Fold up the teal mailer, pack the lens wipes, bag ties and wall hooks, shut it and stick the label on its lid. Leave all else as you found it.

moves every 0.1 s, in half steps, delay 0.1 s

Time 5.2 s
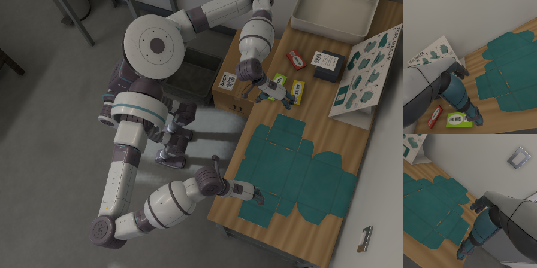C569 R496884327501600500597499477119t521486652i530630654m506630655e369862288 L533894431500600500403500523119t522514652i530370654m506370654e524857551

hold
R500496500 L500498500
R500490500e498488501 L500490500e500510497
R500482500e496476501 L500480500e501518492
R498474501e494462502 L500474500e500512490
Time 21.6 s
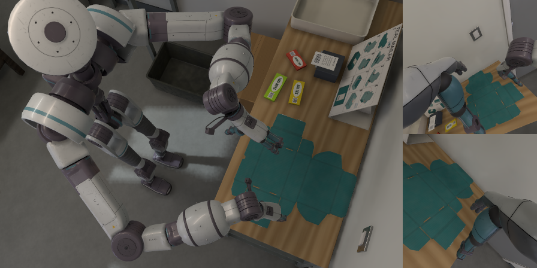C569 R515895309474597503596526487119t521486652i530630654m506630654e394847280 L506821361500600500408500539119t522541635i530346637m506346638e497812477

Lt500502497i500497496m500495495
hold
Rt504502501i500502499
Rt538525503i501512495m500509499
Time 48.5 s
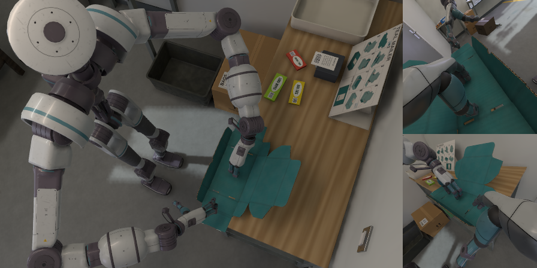C569 R445922326488569571599514504119t522474644i530641647m506642648e320852268 L491934374500600499540501592075t521489653i529394654m506394654e483841500

R529526486532514499500t500502501i500489506m500489505
R522522486532518489500t500504502i500489504m500489503
R513522491533522481500t500506504i500489503m500488502
R507520492535530470500t500508505i500491501m500490501
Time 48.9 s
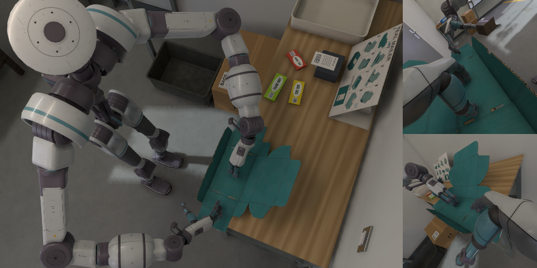C569 R452926323498550587599510497119t521478647i530627654m506628654e318865277 L491934374500600499540501592075t521489653i529394654m506395654e483841500

R504518495534532468500t500510505i500492500m500490500
R503516500527530473500t500512504i500492500m500490500e457580594
R507512512517524480500t500512502i500491500m500489500e470558577
R509510528510518490500t500509501i500490500m500490500
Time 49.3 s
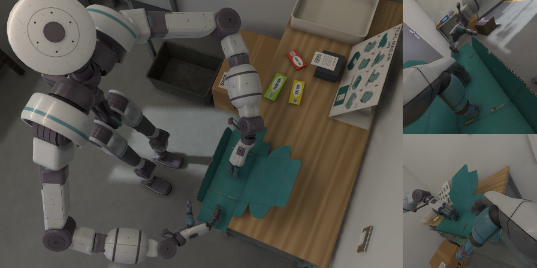C569 R454928323526527593597491476105t521490653i530616655m506615655e309882296 L491934374500600499540501592075t521489653i529394654m506395654e483841500

R520504530505516496500t500508500i500495500m500495500
R529504519500518500500t500508500i500495500m500496500
R542500504500518500500t500510500
R554496493501514502500t500507500i500499500m500499500
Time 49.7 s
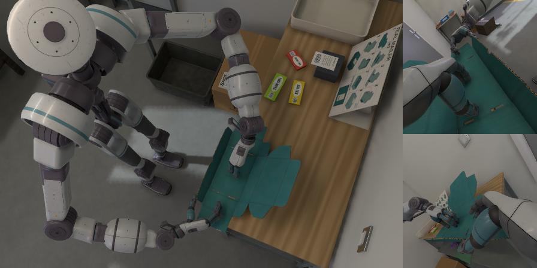C569 R459929328538524589592489463086t521501653i530608655m506607655e308887303 L491934374500600499540501592075t521489653i529394654m506395654e483841500

R560492498t500504501i500497500m500498500
R561490515500498500500t500511501i500492500m500496499e551504488
R554492533500494500500t500512501i500491500e549502486
R542494546498490501500t500508500i500494500m500496500
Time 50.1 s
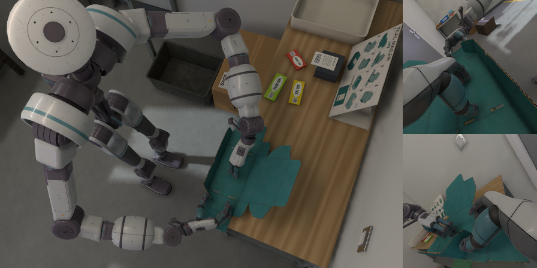C569 R471926330540523589592490461075t521507654i530602655m506604654e318888301 L491934374500600499540501592075t521489653i529394654m506395654e483840500

R529494553498492501500t501507499i500498500m500499500
R522496553500496500500t501497499i500508500m500504501
R504500519t500495499i500508500
R481504454t500493499
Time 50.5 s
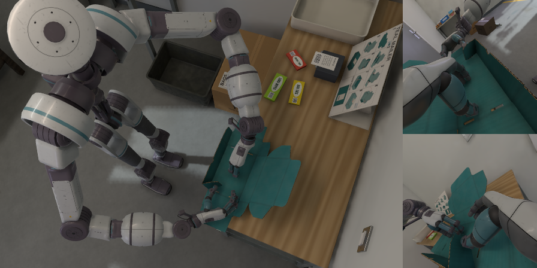C569 R476925341535523591594490466069t522514653i530602655m506604654e323889302 L491934374500600499540501592075t521489653i529394654m506395654e483841500

R470508408500502503500m500501500e478478474
R475510395499502506500t500498500e486470463
R494510398498504511500t500501501e502466456
R519514404496508518500
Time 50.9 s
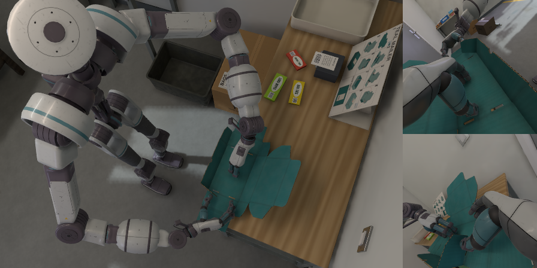C569 R471926321536525590593492464078t521508653i530606655m506606655e320884295 L491934374500600499540501592075t521490653i529394654m506395654e483841500

R544518425495508516500
R567516456497504510500t500501500
R571514495
R559508533e548508504
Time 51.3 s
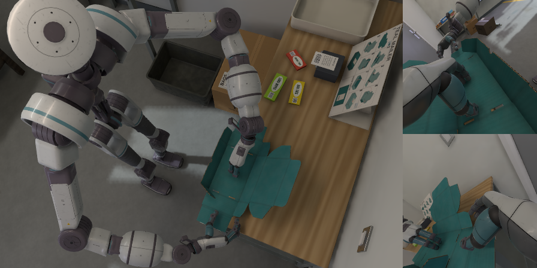C569 R481929308537530588592500461076t521510654i530606655m506606655e333882291 L491934374500600499540501592075t521490653i529394654m506395654e483841500

R526500548498492501500
R484486536498480501500
R466478525499468498500
R466476528500456500500
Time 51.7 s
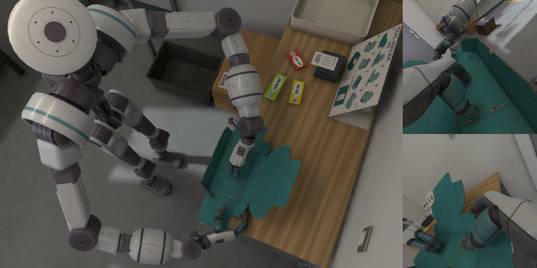C569 R483928316528531591596500471076t521510653i530607655m506606655e336880288 L491934374500600499540501592075t521489653i530394654m506394654e483841500

R480480540500458500500
R494488552500470500500i501498500
R498504561500482500500e522502503
R500512564500490500500
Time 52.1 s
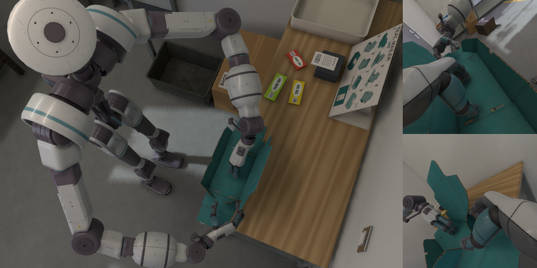C569 R478924325505531595600500495076t521510653i529606654m506606655e342878287 L491934374500600499540501592075t521490653i530394654m506395654e483841500

R503512548
R500514530
Rt497495500i500501500
Rt496493499
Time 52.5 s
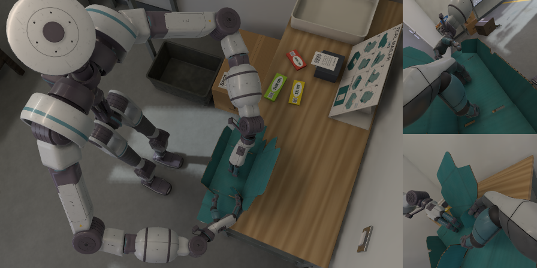C569 R478925330505531595600499495070t524515653i530605655m506606654e342879288 L491934374500600499540501592076t522493653i530397654m506397654e483841501

Rt495491499
Rt495490499 L500528503
R500508520t494488500
Rt493485500
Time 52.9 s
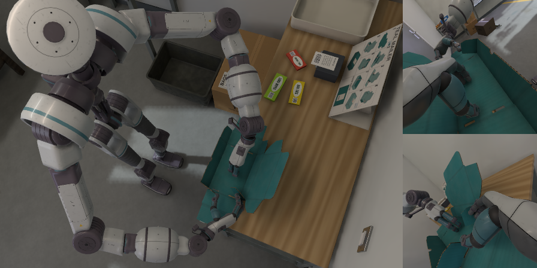C569 R478925332503531595600500496067t525518652i530606655m505605654e343879288 L491934374500600499540501592076t522492653i530397654m506396654e483841501

Rt493484500m501501500
Rt492483499
Rt491482499m501502500
Rt491482499
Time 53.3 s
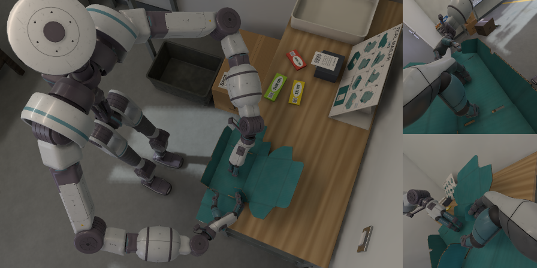C569 R478925332502531595600500498070t524514653i530606655m506605654e343879288 L491934374500600499541501591076t521492653i531396654m506396654e483841500

Rt491483499
Rt491483498
Rm499502500
Rt492484498
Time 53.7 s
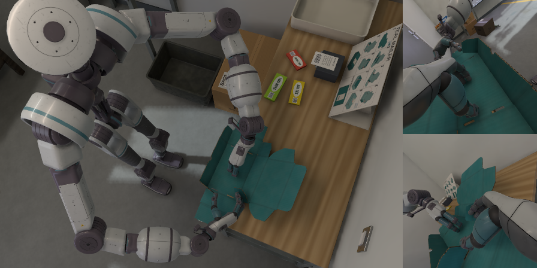C569 R479925332501531595600500498075t522510653i530606655m507605654e344879288 L491934374499600499541501591076t521492653i531396654m506395654e483841500

Rt498498500i500498500m499500500
Rt500506500i499495500m500498500
Rt500514500i499491500m500495500
R498510504t499513500i500490500
